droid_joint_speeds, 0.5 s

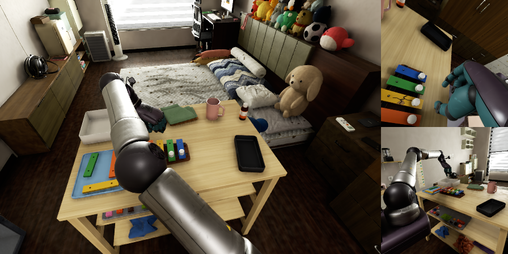R joints -51 60 -47 39 6 108 113, 577 263 219, 0 0 -100, -9 -100 0, 19, tips 15 23 124, 15 71 125, 6 43 74, -10 40 67, -22 39 59. Torso joints 655. Camera 26 152 722, 75 -4 -67, -5 -100 0

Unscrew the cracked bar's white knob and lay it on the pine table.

[-0.01, 0.00, 0.01, 0.04, 0.00, -0.04, 0.02, 0.80, 0.000, 0.000, 0.000, 0.000, 0.000, 0.000, 0.000, 0.000, 0.000, 0.000, 0.000, 0.000, 0.000, 0.000, 0.000, -0.087]
